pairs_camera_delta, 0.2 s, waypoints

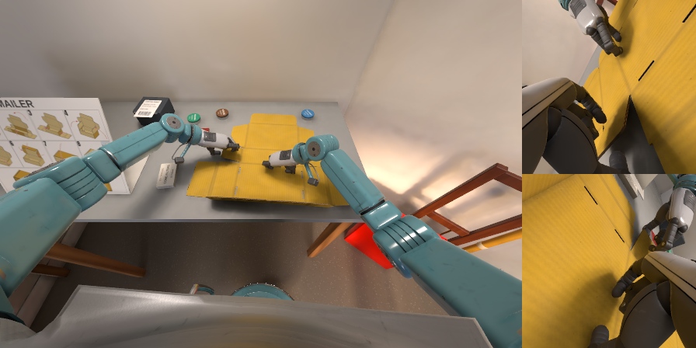R 68 -14 688, 5 34 94, -97 -21 13, 26, tips 16 19 106, 16 76 107, 6 43 74. L -131 -84 717, 19 27 94, -98 14 16, 26, tips 17 -19 106, 17 -75 107, 6 -44 74. Base. Head 4 55. Camera 555, 0 -57 -82

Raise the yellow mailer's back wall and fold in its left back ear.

R: position x=+2 y=+12 z=+15 rotation rx=-0.9 ry=+0.9 rz=-0.4 grip=+8 thumb thumb_x=+2 thumb_y=-2 thumb_z=+3 index index_x=-2 index_y=+13 index_z=+6 middle middle_x=+0 middle_y=+0 middle_z=+0 | L: position x=+9 y=+2 z=+12 rotation rx=+0.1 ry=+0.0 rz=+0.2 grip=-1 thumb thumb_x=+0 thumb_y=+0 thumb_z=+0 index index_x=+0 index_y=+1 index_z=+0 middle middle_x=+0 middle_y=+0 middle_z=+0 | base forward=+0 left=+1 turn_left=+0.0 | head pan=-0.5 tilt=+0.0
